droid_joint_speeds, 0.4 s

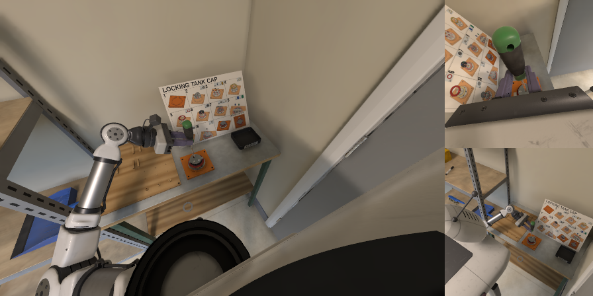R joints -72 62 71 120 62 74 45, 646 -73 985, 1 -88 -47, -100 -1 -1, 27. Torso joints 602. Base. Camera 241 -32 1390, 59 -27 -76, -41 -91 0

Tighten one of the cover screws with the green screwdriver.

[-0.23, -0.03, 0.08, 0.29, 0.26, -0.25, -0.36, 1.00, 0.000, 0.000, 0.000, 0.000]
